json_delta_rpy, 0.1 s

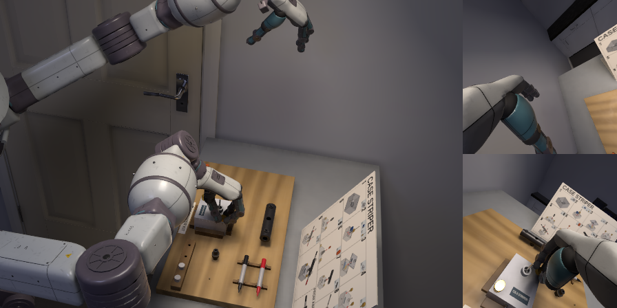R 772 -57 93, 4 0 -100, 94 -33 3, 1, tips 8 48 150, 33 66 153, 9 71 154. L 940 195 477, -16 34 -93, -99 -4 16, 119, tips 21 14 152, 30 -130 154, 6 -130 154. Base. Camera 548 -1090 1157, 17 76 -63, 98 -17 6

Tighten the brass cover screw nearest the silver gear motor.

{"right": {"position": {"x": -0.4, "y": 0.5, "z": -0.3}, "rotation": {"roll": 0.1, "pitch": 0.2, "yaw": -7.5}, "thumb": {"thumb_x": 1.2, "thumb_y": 0.5, "thumb_z": 0.0}}}
